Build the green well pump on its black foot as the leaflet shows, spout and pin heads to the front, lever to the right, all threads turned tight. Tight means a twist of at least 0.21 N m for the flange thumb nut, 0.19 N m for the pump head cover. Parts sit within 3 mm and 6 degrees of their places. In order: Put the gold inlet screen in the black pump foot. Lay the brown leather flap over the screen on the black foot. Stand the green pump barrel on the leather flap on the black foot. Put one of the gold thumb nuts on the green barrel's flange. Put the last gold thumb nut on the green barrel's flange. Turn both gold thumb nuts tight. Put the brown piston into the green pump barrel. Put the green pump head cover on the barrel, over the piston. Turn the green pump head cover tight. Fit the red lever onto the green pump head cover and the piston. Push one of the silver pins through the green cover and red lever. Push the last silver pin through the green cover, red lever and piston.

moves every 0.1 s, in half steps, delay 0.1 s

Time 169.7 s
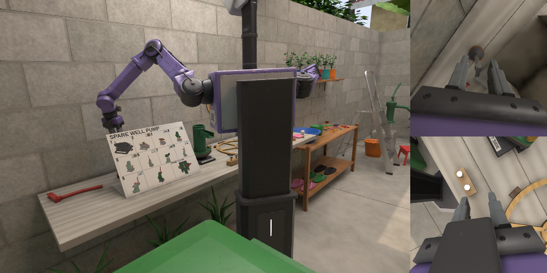C513 R546582589454587481463500593036e645498582 L384570548508597525595500468036e445464539

hold
hold
hold
hold
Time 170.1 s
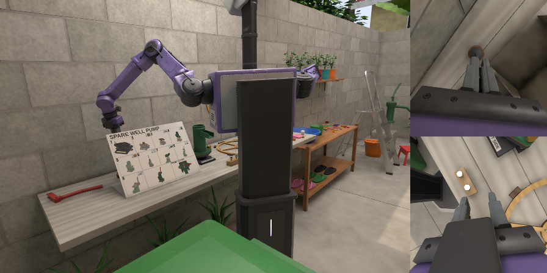C513 R546582589454587481463500593036e645498582 L384570548508597525595500468008e445464539

L500500500500500500500
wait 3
L500492500
L500484500
L505470504
L514454508
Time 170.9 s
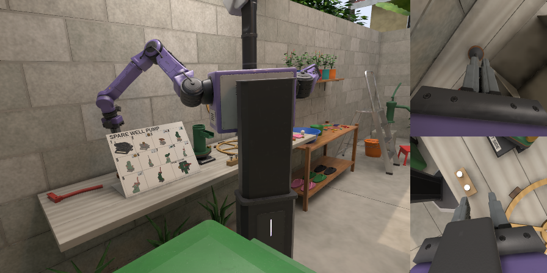C513 R545583589454587481463500593036e645498582 L384569548509597524595500468008e446463539

L535444520
L554436534
L581438551e592458517
L601440568e609460520
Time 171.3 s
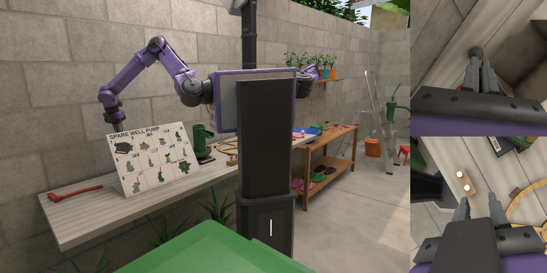C513 R545582589454587481463500593036e645498582 L389561552508597524595500468008e455457540

L618444580e622462519
L626444586500502500500e628466511
L627444587500506500500e626472502
L626442588500512500500e622478494
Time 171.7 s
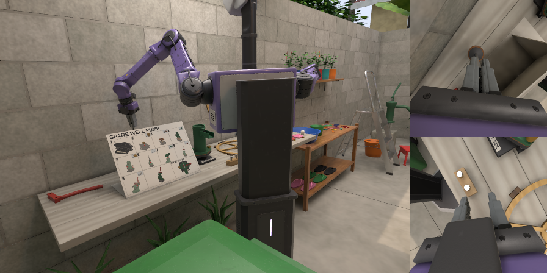C513 R546582590454587481463500593036e645498582 L407552564508597524595500468008e474452542

L623438589500528500500e610484488
L621434589500544500500e594488482
L619428591500564500500e575488478
L615426590500582500500e554490477
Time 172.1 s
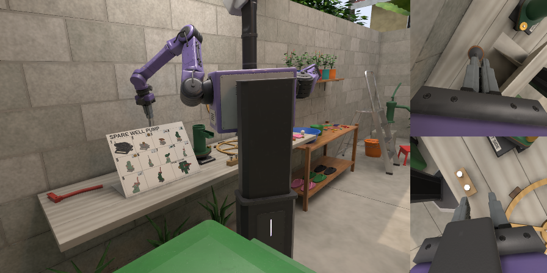C513 R546583589454587481463500593036e645498582 L426543578512597522589499453008e490450540

L612422588502598501500e532490479
L605420583502610501500e514492483
L596418579503618500500e500494490
L586418572503622500500
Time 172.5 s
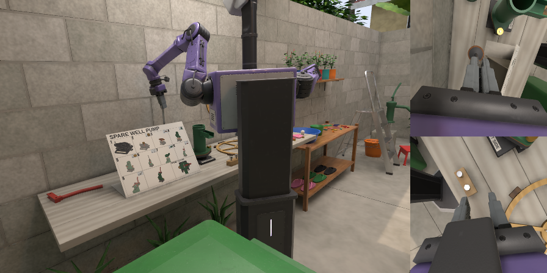C513 R546583590454587481463500593036e645498582 L443531592522597513554499416008e494448538

L576420565503624500500
L568422556503626500500
L558428547503626500500e475506514
L552432537501624498500
